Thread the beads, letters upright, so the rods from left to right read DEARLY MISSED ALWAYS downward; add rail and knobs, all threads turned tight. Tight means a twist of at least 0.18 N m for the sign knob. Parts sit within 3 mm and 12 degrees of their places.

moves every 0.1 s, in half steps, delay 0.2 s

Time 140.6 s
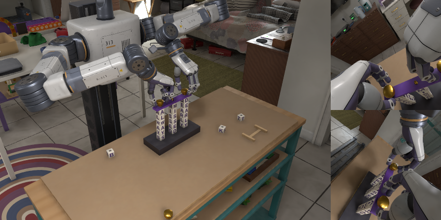C532 R493635484499600500573501569032t515523624i524570626m507570626r490540565l478540559e400607448 L517635504499600499419500558032t515477624i524429625m506430625r490460565l478461558e554578580

Ri500494500m500494500 Lt500501500i500504500m500505500
Ri500494500m500494500 Lm500505500
R500500498500500500500i500494500m500500499 Li500504501m499500500
Rt500503500i499498500m500498499 Li500504501m500499500
Rt501511498i499496498m499494497r500500499l501501499 Li499503500
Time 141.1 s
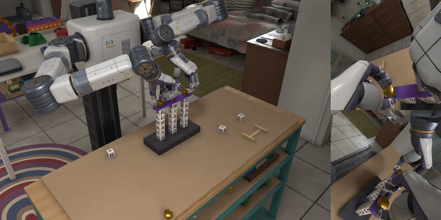C532 R493635484500600500559500580024t515523624i524561626m507562626r490540566l478539560e404608449 L517635505500600500410500544024t515475625i524436625m507437626r490459566l479461560e552577575

R500500498500518500500t501517497i498493497m499491497r500500497l501501497 L498502500500516500500t501491498i499503498m500505498r500500499l500499499
R500502498500558500500 L498502500500556500500t501486496i498505497m500508497r500500497l500500497e522508547
R500500500498592500500t501515496i498491497m500490496r500500497 L498500500500590500500t501486497i499506498l501500497
R500500500500604500500t501517495i498489496m500489496r500500497l500500498 L498500500500604500500t501486496i499507498m500508497r500500497l501500497
R500500500500604500500t502519494i498488496m499487495l500500498 L498500500500604500500t501484496i499509498m499510497r500500497l501499497e533540585
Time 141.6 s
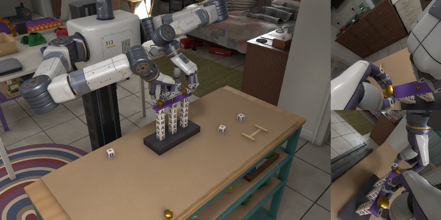C532 R493635484500600500572500569020t515526624i524561626m506562625r490540563l479540557e401607448 L517635504500600500419499558021t515473624i524437625m506437625r490459565l479461559e554578579

R498500498500600500500t502521494i498488496r500500497l500500498 L498500500500600500500t501482495i498510497m499511496
R498500500500596498500r500500497l500501498 L498500500500596502500t501480494i498511496m499512495r500500497l500500498
R498500500500596498500t502520494l500501498 L498500500500596502500r500500497l500500498
R498500500500596500500 L500500502498594502500l500500498
R496500500500596502500r500501498l500501498 L500500502498594502500r500499497l500499498
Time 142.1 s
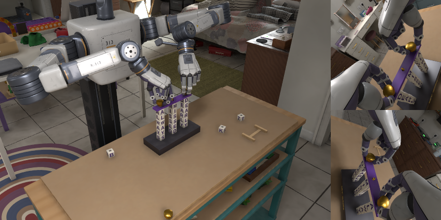C532 R493635484499600500599501488019t515527624i524560626m506562626r490540560l479540554e396599448 L517635504500600501494499600020t515472624i523437625m506438625r490460561l479460554e562587598

R496500502498600502500 L498500500500598500500e505572468
R496500502498602502500t501518495i498489496m500488495e595458524 L498500502500602500500t501482495i499510497m500510496
R498500502498582500500t500508498i499495498m500495498r500500501e573444527 L500500502500584502500t500492498i499504499m500504499r500501500
R496500504498554500500t500499500i500501500m500501500r500499501l500499501e545442524 L498498502500554502500t500501500i500499500m500499500r500501501l500501501e495524462
R496500504500498502500t500498500i500503500m500503500 L498498502500496500500t500503500i500497500m500497500
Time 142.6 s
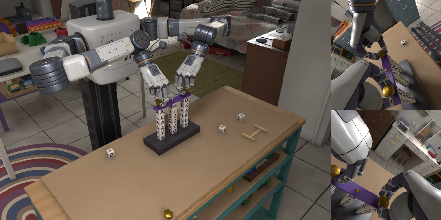C532 R493635483500600501555500417019t515527624i524560626m506562626r491541557l478542552e414592451 L516635504501600500571500570019t515472624i524437625m506438625r491459557l479460552e563601594

R498500504500438502500t500495500i500504500m500504500 L500500502502436498500t500504500i500495500m500496500
R498500504502402500500t500493500i500510499m500508499r500500502l500500502 L500500502502404498500t500505500i500494500m500492500r500500502l500500502
R498498502500398500500t500496500i500510499m500508499r500500504l500500503 L498498500500400500500t500503500i500494500m500493499l500500503
R498500500500402500500t501500500i499506500m500505499r500499504l500499503 L498498498498402500500t500501500i500497500m500496500r499499505e499456522
R502502500500402500500i499501500m500501500r499501504 L500500498498402500500i500499500r499500504
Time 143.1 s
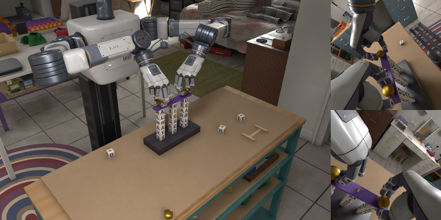C532 R493635484499600500568501427029t514522624i524566626m506567626r491540558l478541553e409588451 L517635505501600501559499581029t515476624i524432625m506433626r491460559l478461553e563601596

R502500498502400498500r499501504l500500502 L500500500500402500500i500501500m500501500r500500504l500500502e493474474
R500500498502402498500t500501500m501498500l501500502 L500500500500402500500r500500502
R500500498502404498500i500499500r500500502 L502500498500402500500r500500502
R500500500500400500500r500500501l500500502e518544497 L502500498500398500500r500500502l501500502
R500500500500396500500l500500502e544562498 L500500498500394500500e467464407
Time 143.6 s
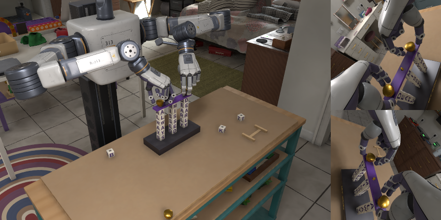C532 R493635484499600500600501505034t515522624i523572625m506572625r490541565l478540557e394597449 L516635505500600501478499597033t515477624i524429625m506429625r490460564l478461557e562593595

R500500500502402500500t500504500i500496500m500495500l500499502 L500500500500402500500t500495500i500505500m500504500l501500502e461462411
R500502500502428498500i500496500 L500498500502430498500e466458437
R500500500500460498500t500504500i500496500m500495500 L500500502502460500500i500505500m500504500e475464467
R500498502498484500500t500499500i500496500m500495500 L500498502t500501500i500505500m500505500
Ri500496500m500495500 L500500500500496500500t500501500i500505500
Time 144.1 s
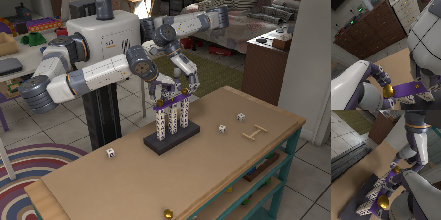C532 R493635484500600500565500576028t515525624i523568625m507567625r490541566l478539560e402608448 L517635504500600500414500550027t515474624i524433625m506432625r490460566l479461559e555585576

Ri500495500m500495500 Li500503500m500505500
Ri500495500m500501500 L500502500i500499500m500505500
Ri500495500 Lt500499500i500501500m501500500
Ri500497500 Lt500492499i499505499m500502499r500500499
R498502498t500507499i500497499m499494499l501500499 Lt501487497i499508498m500505497r500500497l500500497
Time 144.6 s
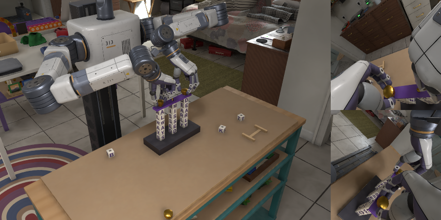C532 R493635484500600500559500581024t515523624i523562625m507563626r490541566l478539560e404608449 L517635504500600500410500544023t515475624i524437626m506437625r490460566l479461559e553582574

Rt501513498i499495498m499491498r500500497l501500497 Lt501489497i499507498m499505498
Rt501511498m499493498 Lt501488497i499507498m500506498r500500497
Rt501511498i499494498m500493497r500500497 Lt501486496i498509497r500500497l501499498
Rt501513496i499493497m500492496r500500497l501501497 Lr500500497l501499498
R500500498500504500500t501516496i499491497m500491496 L500500500500502500500m500506497r500500497l501499498
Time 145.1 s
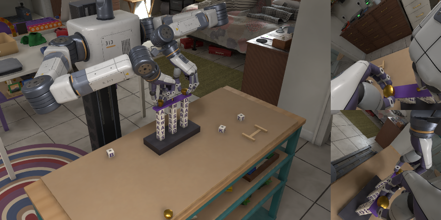C532 R493635484500600500559500580021t515526624i524561625m506562626r490540564l479539557e404608449 L517635505500600500410500544020t515473624i524437626m506437625r490460563l479461557e553582574

R500500498500536500500t502518495i498491497m500490496r500500497 L498500500500534500500t501485496m499507497r500500497l500500498
R498500498500578500500t502519494i498490496m499489495r500501497l500500498 L498500500500576500500l500500498
R498500498500602500500l500500498 L498500500500602500500t501484495i499510497r500499497l500500498e539528591
R498500498500604500500r500501497l500500498 L498500500500606500500t501482495i499511497m500508497l500499498
R498500498500602500500 L498500500500602500500t501481494i498512496m500509496
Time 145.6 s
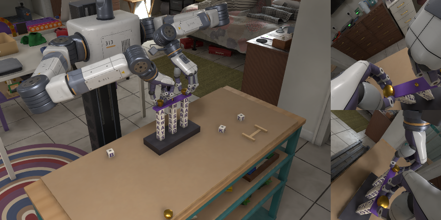C532 R493635484499600500578501563020t515527624i524561625m506562625r490541560l479540554e399607448 L517635504500600500424500565020t515472624i524437625m506438625r490460559l479460553e557584580

R498500500500600500500t501517495m500488495r500501498l500501499e508486500 L500500500500598502500r499499499
R498500500500600498500 L500500500500600502500l500499499
R498500500498598500500 L498500502500598500500r499499499e509530530
R498500500498594500500r499501499l500501499 L498500502498594500500
R496500500500598500500e581466513 L500500500500596502500e501560478
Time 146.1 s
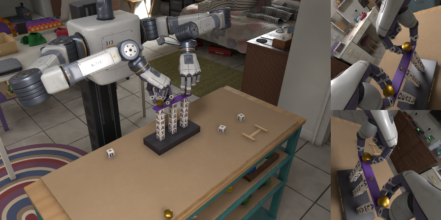C532 R493635484500600501598500478019t515528624i524561625m506562625r490542557l479541552e397601448 L517635504500600501504499600019t515472624i524437626m506438625r490459557l478458551e563593598

R496500502500606500500e593458521 L500500500500604502500e498580450
R498500502500596502500t500510498i499494499m500493498e587438529 L500500502500596502500t501489497i499507498m500505498r500499500
R496500502498566502500t500501500i500499500m500499500r501500500e555434526 L500500502500566500500t500499500i500501500m500501500r500499500
R496498502498516500500t500498500i500502500m500502500l500499501 L498500502500516500500t500502500i500498500m500498500r500501500
R496500502500454502500t500496500i500504500m500504500e456496490 L498500502502454500500t500504500i500496500m500496500r500501500
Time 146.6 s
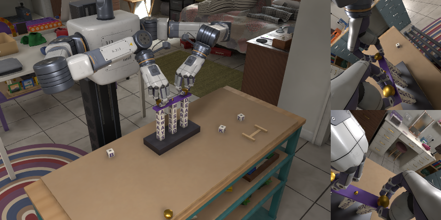C532 R493635483500600501547501412020t515527624i524561625m506562625r489543556l478542551e416591452 L516635504500600500578500562020t515472624i524437626m506438625r490458556l478458551e563606592

R498500502500410502500t500495500i500507500m500507500r500499502 L500500500502410500500t500505500i500492500m500493500r500501502l500501501
R498500502500398500500i499508499m500508499r500499504l500500503 L500498500500398498500i499493499m500493500r500500504l500502504
R500500502500398498500t500499501i499505500m500505500l501499503 L498498500498400498500t500502500i500496499m500496500r500501504l501503504
R500500500502400498500t500501500m500501499r500499506l501499506 L500500500498402500500r500501507l501502505
R500500498502398500500m500499500 L500500498500398502500i500501500r500501505l500500503e495478478
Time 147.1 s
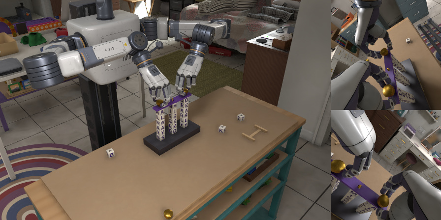C532 R492636484499600500577501436032t515522624i524569625m506570626r490542558l478541552e406590450 L517635505500600501549499587032t515477624i524430626m506430625r490459558l478459552e564603597

R500500500500400500500r500499505l500499504 L500500498500400502500r500500504l500500503
R502498500500402498500r499500502l500500502 L500498498500400500500r500500502
R502498500502402498500r499500502e512542498 L500500498500400498500r500500502l500500502
R502500498502396498500 L500500498500396500500l501500502
R500502498502398498500t500504500i500495500m500495500r500500501e556560500 L500500498500398500500t500496500i500504500m500504500e463456411
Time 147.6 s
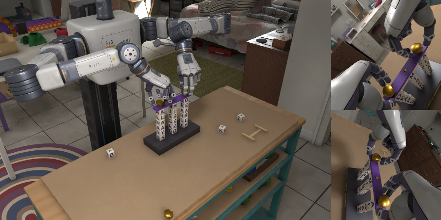C532 R492635484499600499598501519033t515523624i523571625m506571625r490540565l478539559e394599448 L516635505499600500464499593033t515478624i524429625m506429625r490460565l478461558e562596591

R500500500500422498500 L502500500502424500500e466446437
R500500502500456500500i500495500m500495500 L502500502502456498500m500504500e475454465
R500498502500482500500t499503500i500495500m500495500 L500500504502480500500t500497500i500504500m500504500
R500500502500494500500t499503500i500495500m500495500 Lt500502500m500504500
Rt500499500i500495500m501500500 Li500504500m500504500
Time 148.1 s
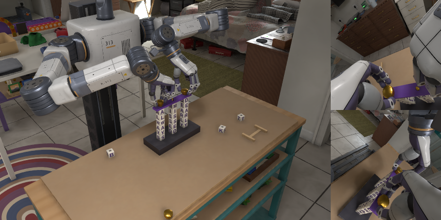C532 R492635483500600500562500579025t516526624i523566625m506566625r490540566l478539559e403609449 L517635504500600499411500546027t515475624i524433625m506433625r490460566l479461560e555586574

Rm500501500 Li500499500m500504500
R500500500500510500500t500509498i500496499m500496498r500500499 L498500500500510500500m500504500
R500500500498548502500t501517496i499494498m499491497r500500497l501500497 L498500500500548500500t500499500i500501500m501500500
R500500498498588502500t501512498i499495498m500494498 L498500500500586500500t501490498i499505499m500503498r500500498l500500499e533516577
R500500500500604500500t502511498i499494498m500494498r500500497 L498500500500604500500t501483496i499509498m500507497r500500497l500500497
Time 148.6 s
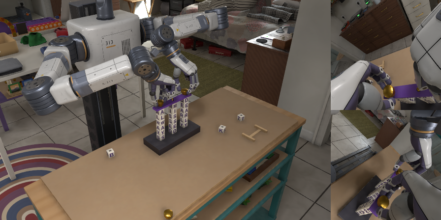C532 R492635484500600500561500579023t515526624i524562626m506564625r490540566l478539559e403609449 L517635505500600500411500545026t515477624i524435625m506437625r490460566l479461560e555586574

R500500500500604498500t502513496i498493497m500493497r500500497l501500498 L498500500500606500500t502480494i499510497m500510496
R500500500500602498500t502516495i498492497m500492497l501500498 L498500500500602500500t501482495i499511497m500510496r500500497
R498500500500602500500t502518495i498491497m499491497r500500497l500500498e520490501 L498500500500600502500t501482495i498512497m500511496r500500497l501499498e516532561
R498500500500602500500t502520494i498489497m499490496l500500498 L498500500498602502500t501484496i498510497m499510496l501499498
R500500498500600500500r500501497l500500498 L498500500498600502500t502482495i498511497m499511496r500500497l501499498
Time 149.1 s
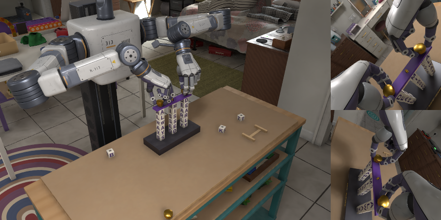C532 R493636484499600499600501508020t515528624i524562625m506564625r490540561l479540555e394602448 L517636505500600501474499597020t516472623i524436625m506437625r490460563l479461557e562593594

R500500500500598500500i498488496m500489495l500501498e574464509 L498500502500598500500r500500497l500500498
R498500500500604500500t502516495i499490496m500491496r500501498l500501498 L498500502500602500500l500500498e499550468
R498500500500604500500t501510498i499493498m500494498e591444525 L498500500500604500500t501486496i499509497m500508496
R498500500500582500500t500504499i499497499m500498499l500499500e569436527 L500500502500584502500t500494499i499503499m500503499r500500501l501500500
R498498500500546500500t500499500i499501500m500501500r500500501l500499501 L498500502500546500500t500501500i500499500m500499500l500500501
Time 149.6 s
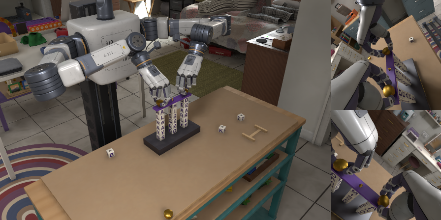C532 R493636484500600500568500427019t515529624i524562625m506563625r490541558l478540552e410597450 L516635504501600500559499581020t515472624i524437626m505438625r490460559l479460554e563602596

R496500500500484502500t500498500i500503500m500503500 L498500502500484498500t500503500i500497500m500497500
R498500500500428502500t500496500i500505500m500505500e431510481 L500500500500428498500t500505500i500495500m500495500l500500501
R498500500500400500500t500494500i500508500m500506500r500499503l501500502 L500500502500400498500t500505500i500493500m500492500r500500502l500500502
R498498502500396498500t500496500m500504500r500498503 L498498500500398500500t500502500m501494500r500499504l500500503
R500500502502398498500t500499500i500503500r500499506l501499505 L498500500498400500500i500498500m501497500
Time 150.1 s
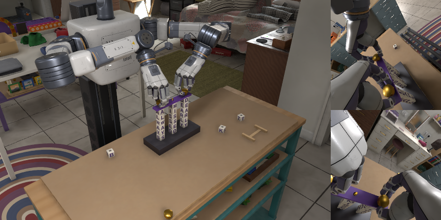C532 R493636483499600500555501417026t515526624i524566625m506567625r490541558l478540553e414590452 L517636504500600501571499570026t515475624i524433626m505434625r490460560l478460554e563605594

R502500500502400500500 L502500498498402500500r500499503e498478494
R502498498500402498500 L500500498500404500500r500500502l500500502
R502498498500402498500m501500500r500500502l500500502 L500498498500402502500
R500498498502402498500 L500498500500400500500r500501501
R500498500502400498500r500500501 L500500498500400500500l501501501
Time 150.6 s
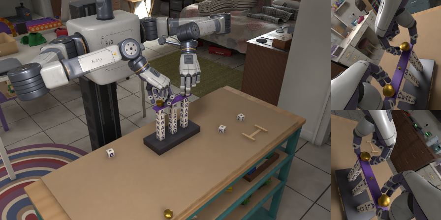C532 R492636484498600499600502490033t515523624i524571625m506571625r490540564l479539558e395598449 L517636505500600501492499600033t515477624i524429626m506429625r490459565l478460557e563598596

R502500500502396498500 L500502498502396500500l501501501e466470405
R502500500502408498500t500505500i500495500m500495500 L500502500502408500500t500496501i500506500m500505500e463454419
R500500500500436498500 L502500500502436498500e466444447
R498500502500464500500i500495500m500495500 L500498502502464498500t500496500i500506500m500505500
Rt500499500i500495500m500495500 Lt500499500i500506500m500505500
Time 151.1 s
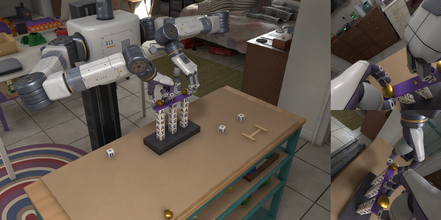C532 R492635484500600500571500570032t515523624i524570625m507570625r490540566l479539559e400606448 L516636504499600500418499557032t515477624i524430626m506430625r490460566l479461559e557590577

R502500500i500495500m500498500 L500500500500496500500i500506500m500505500e496492496
Ri500495500m500501500 Lt500497499i500503499m500502499
Ri500494500m500501500 Lt501487497i499504498m500503498r500499498l500500499
R498500500t500504499i500498499m500497499 Lt502479494i498507497m500506497r500500497l500500497
Rt500510498i499496498m499494498r500501498l500501498 Lt502477493i498510497m500509496
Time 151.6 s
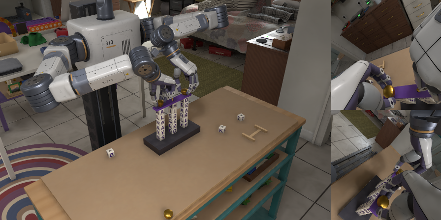C532 R493635484500600500559500580024t515525624i524563626m507565625r490540566l479539559e403607449 L517635504500600500410500543023t515475625i524437626m506437626r490460566l479461559e554584573

R500500498500504500500t501510498i499496498r500500497l501500497 L500500500500506500500i498511496r500500497
R500500498498540500500t501511498i499494498m499494498 L502500500500540500500i498512496m499509496r500500497l501499498
R500500500498582500500t501513497i499493498m500493498r500500497l501501497 L502500500500580500500l501499498
R500500500500600500500t501514496i498492497m500492497r500500497l501500498 L500500500500600500500i499511497r500500497l501499498e537526591
R500500500500600498500t502516496i498491497m500491497l500500498 L500500500500602500500l500500498
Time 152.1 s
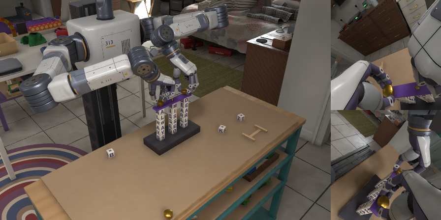C532 R492636484500600500562500578021t515527624i524562625m506564625r490540564l479539557e401606448 L516636505500600500412500547020t515471624i524437625m506436625r491460562l479461556e555585576

R500500498500598498500t503518495i498490497m500490496r500500497l500500498 L500500500500598500500r499500497l500500498
R500500498500598500500t503519495i498489497l500500498e510476502 L500500500500598502500
R500500498500596500500r500501497l500501498 L500500500500598502500m500509497r499499498l500499498
R500500500500598500500t502518494m499489496 L500500500498600502500
R498500500500598500500 L500500500498596502500
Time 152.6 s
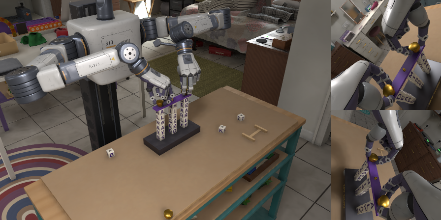C532 R493636484500600500600500496020t515528624i524562625m506564625r491540559l479539553e394599448 L516636505500600501486499599019t515471624i524437626m505437625r490460558l479460553e562593596

R498500500500604500500t501515495i498490496m500491496r499501499l500501499 L500500500500602500500e501550478
R498500498500606500500t501512497i498491497m500492497r499501499e597466522 L498500500500606500500r500498499l500499499
R498500500500592500500t501506499i499495499m500496499e583452527 L498500500500594502500t500490497i499506498m500505498r500499500
R498500500500562502500t500501500i500500501m499500500r501499500l500499501e553450524 L498500500500564502500t499500500i500501500m500501500r500501500l500500501
R496500500500510502500t500499500i500503500m500502500r501499501e506466510 L498500500500510500500t500502500i500498500m500498500r500501501l500501501
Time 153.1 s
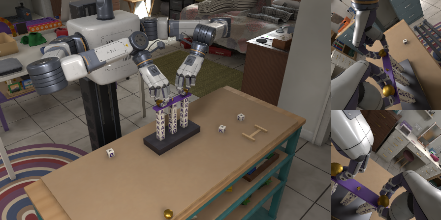C532 R493636483500600500559500419020t515528624i524562625m506564625r490541557l479541552e413592451 L517636505501600501568499573019t515471624i525436626m506437625r490459557l478459552e563603595

R498500502500448502500t500497500i500504500m500504500 L498500500500448498500t500504500i500496500m500496500
R498500502500408500500t500494500i500509499m500507500r500500502l500500502 L500500500500406498500t500505500i500492500m500493500r500500502l500500501
R498500500502398498500i500508499m500507500r500499502 L498500500500398498500i499493500r500502503l500500502
R498500500502398498500t500498500i500505500m500504500r499501505l501499505 L500498500498400500500t500502500i499496500r500501506l501502503
R500500500500400498500i500501500m501500500r499500504 L500498500498402500500i499500500m501499500r500500504l501501503
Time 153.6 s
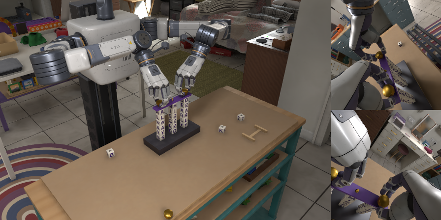C532 R493636484499600500564501423028t515525624i524567626m506568626r491540558l478540553e410587452 L517636505500600501562499578028t515475624i525432626m506433625r490459557l478459552e563603596

R502500500500400498500i500499500r500499503l500500503 L500500500500404500500r500500503e495488474
R502498500500400498500r500500502l500500502 L500500498500402500500r500500502l500500502
R502498498502400498500r500500502l500500502 L500500498500400502500r500500502
R502498498502402498500e508544496 L500498498500402500500r500500502l500500502e479466427
R502498498502396498500r500500502e538566497 L500500500500396500500e469456413
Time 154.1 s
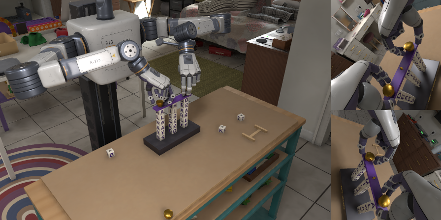C532 R492636484499600499600501501034t515522624i524571625m507571625r490540563l479539558e394597449 L516636505500600501480499598033t515477624i524429626m506429625r490461563l478460556e563597594

R500500500500398498500t500504500i500495500m500494500 L500500500502398500500t500495500i500506500m500505500r500499502l501501503e461448411
R500502500502422500500 L502500498502422498500l501501502e463446433
R500500500500456500500t500504500i500495500m500494500 L502500500502454498500i500506499m500505500e473456463
R500498502500480500500t500504500i500495500m500494500 Lt500501500i500507499m500505500
Rt500504500i500495500m500499500 L500500502500494500500i500506500m500505500
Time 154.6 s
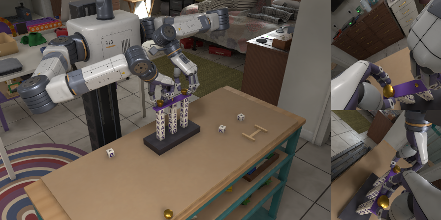C532 R492636484500600500566500575027t515525624i524568625m507566626r490540566l479539559e402608448 L517635504499600500414500552026t515474624i524433626m507433625r490460566l479461559e555586576

Rt500499500i500495500 Li500499500m500505500
Ri500495500 Lt500498500i500501500m500501500
R500500500500510500500t500507498i499498499m500495498 L498500502502510500500t501488498i499504498m500503498r500500498l500500499
R500502500498548500500t501516496i499495498m499491497r500501498l500500498 L498500500502548500500t501483496i499508498m499506497r500500497l500500497
R500502498498588500500t501515497r500500497l501500497 L498502500500586502500t501485496m499507496l501500497e533516577
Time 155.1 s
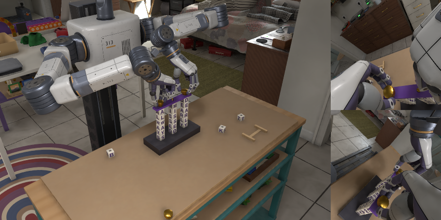C532 R492635484500600500559500581024t515525625i524562626m507565626r490540566l479539559e404608449 L517635504500600499410500543024t515476624i524436626m507437626r490460566l479461560e554583574

R500500500500604500500t501515497i499493498 L498500502500604502500t501485496i499509498m499508497r500500497
R500500500500604498500t501517495i498491497m500491496r500500497l501501497 L500500502500606500500r500500497l501499497
R500500500500600498500t502519495m500489496r500500497 L500500500500602500500t501484496i498512497m500510497
R498500500500600500500t502521493i498490496m500488495l500500498e518496499 L500500500498598502500t501482495i498512496m500511496r500500497
R500500498500598500500r500500497l500500498 L498500500500596502500t501480494i497513496r500500497l500500498
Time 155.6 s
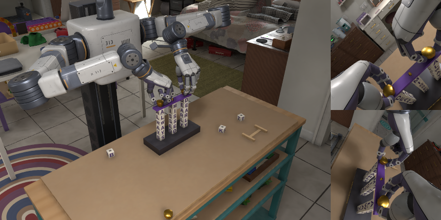C532 R493636484499600500597501525020t515528624i524562625m506563626r490540563l479539556e394603448 L517636505500600501458499591020t515472624i524437626m506437625r490460562l479461556e561588590

R500500498500596500500l500500498 L498502502500596502500l500500498
R498500500500596500500i498489497r500501497l500501498e568466507 L500500502500596500500r500499497l500500498
R498500500500598500500e581458515 L500500502500596500500l500499498e503548476
R498500500500604500500t502519494i498489497e591448523 L500502502500602500500t501481494i498512496m500510496
R500500500500588502500t501509498i499495498m499494498e577438527 L500500502500588502500t500491498i499506498m500505498l500499500
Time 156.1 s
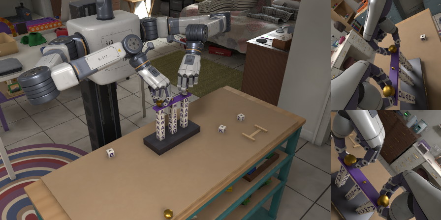C532 R493636484500600500582500443019t515529624i524562625m507564626r491540559l479540553e405599449 L516635504501600500541500591019t515472624i523437626m506438625r490460558l479460553e563598599

R498500500500558502500t499500500i500500499m500501500r500499501l500499501e547440524 L500500502500558502500t500501500i500499500m500499500r500501501l500501501
R498500500500502500500t500498500i500503500m500503500 L500500502502502500500t500502500i500498500m500498500l500501501
R498500502500442500500t500496500i500504500m500505500e441500484 L500502500502442500500t500504500i500496500m500496500
R498500502502404500500t500494500i500507500m500507500r500500502l500500502e409532473 L498500500502406498500t500507500i500492500m500493500r500500502l500500502
R498498500500398500500i499506500r500500502 L498498500500400500500t500504500i500492499m500493499r500500504l501502503
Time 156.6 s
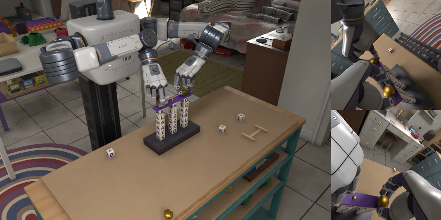C532 R493636483500600500539500408023t515527624i525564625m507565626r491540558l479540553e418587454 L517635504500600500583500556023t515473624i524435626m506436626r491460558l478460552e563604591

R500500500500400500500t500498500m500503500r499501504l500500502 L498498500500402500500t500501500i500496499m500496500r500501504l501501505
R502500500500400500500r499500504l500500502 L502502500500402500500t500499500i500500499r500500502
R502500500502400498500t500501500m500499499r500500504 L500500498500402500500i500502500r500500502l500500503e497492474
R502498500502402498500r500500502l500500502 L500500498498402500500r500500502l500500503
R500498498502402498500r500500502 L500500498498400500500l500500502
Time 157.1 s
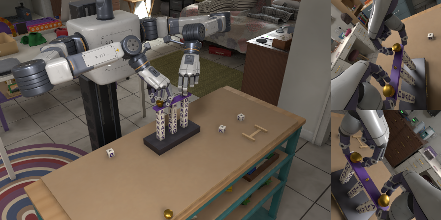C532 R492636484498600499595502469034t515522624i523571625m507572626r490540562l478540555e398595449 L517636505500600501513499599034t515478624i524428625m506428625r491461562l479461557e563596599

R502498498502400498500r500500502l500500502 L500500498500398500500r499500502
R502500498502396498500e538562499 L500500500502394500500e467458407
R502500500502400498500t500505500i500496500m500496500l501499502 L500500500502402500500t500495500i500505500m500505500r500499502e461452413
R500502502502426500500 L502498500502426498500r500499501e466454437
R500498500500456500500t500505500i500496500m500496500 L500500500502456500500i500505500m500506500e477464465
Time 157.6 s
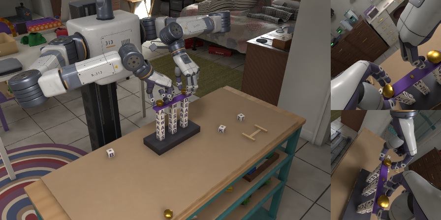C532 R492635484499600499585501553033t515523624i523571625m507571625r490540566l478540558e397605448 L516636505499600500432500573033t515477624i524429625m506429626r490461565l479461559e559591582

R500500502498482500500t500504500i500496500m500496500 L500500502t500501500i500505500m500506500
R500500502t499499500i500496500m500496500 Lt500501500i500505500m500506500
Ri500496500m500496500 Li500505500m500503500
Ri500496500m500501500 L500500500500500500500t500493499i499502499m500503498
Ri500496500 Lt501485497i499505498m500506497r500500497l500499498
